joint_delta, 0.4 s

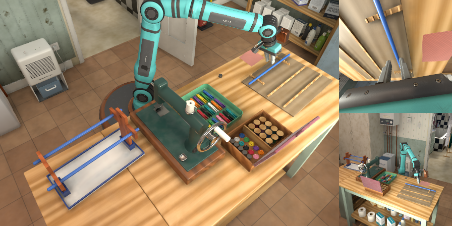R joints -22 4 94 8 63 -52, 704 294 84, 25 23 -94, -93 33 -17, 22. Camera 878 -945 996, -35 53 -77, 83 55 0

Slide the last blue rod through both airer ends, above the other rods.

R493517497513485459500
